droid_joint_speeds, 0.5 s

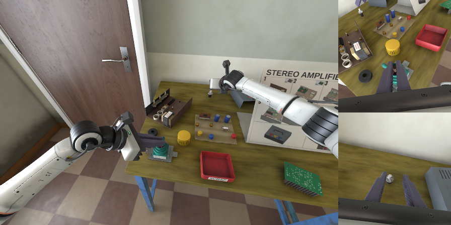R joints 67 42 -70 62 -143 47 49, 759 -413 887, 74 -21 -64, -27 -96 0, 44. L joints 40 31 -53 114 -120 61 -9, 452 -40 884, 26 -71 -66, -94 -34 0, 10. Torso joints 344. Base. Head -11 43. Camera 151 -16 1318, 72 -14 -68, -19 -98 0

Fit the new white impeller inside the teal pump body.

[0.00, 0.00, 0.00, 0.00, 0.00, 0.00, 0.00, 0.66, 0.20, 0.03, 0.13, 0.17, 0.08, 0.25, 0.28, 1.00, 0.000, 0.000, 0.000, 0.000, 0.00, 0.00]
